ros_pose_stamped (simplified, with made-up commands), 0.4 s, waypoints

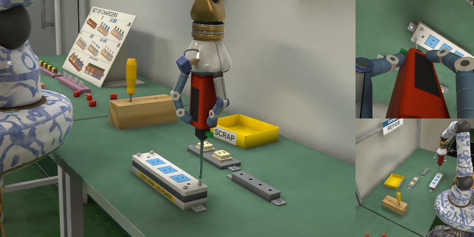R 163 -439 183, 0 1 -100, 42 91 1, 38, tips 0 -24 143, 26 12 145, -25 12 145. Base. Camera -674 -937 467, 80 53 -28, 56 -83 3
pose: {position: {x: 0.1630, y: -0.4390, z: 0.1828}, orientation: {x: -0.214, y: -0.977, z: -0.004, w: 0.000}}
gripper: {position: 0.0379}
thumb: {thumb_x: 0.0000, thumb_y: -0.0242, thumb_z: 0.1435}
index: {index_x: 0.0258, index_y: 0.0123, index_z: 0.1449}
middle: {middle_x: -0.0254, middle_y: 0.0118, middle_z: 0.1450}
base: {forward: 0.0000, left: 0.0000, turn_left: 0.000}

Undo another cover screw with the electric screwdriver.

pose: {position: {x: 0.1363, y: -0.4269, z: 0.1871}, orientation: {x: -0.214, y: -0.977, z: -0.003, w: 0.000}}
gripper: {position: 0.0228}
thumb: {thumb_x: 0.0000, thumb_y: -0.0016, thumb_z: 0.1314}
index: {index_x: -0.0096, index_y: -0.0070, index_z: 0.1218}
middle: {middle_x: 0.0113, middle_y: -0.0055, middle_z: 0.1209}
base: {forward: 0.0000, left: 0.0001, turn_left: 0.000}
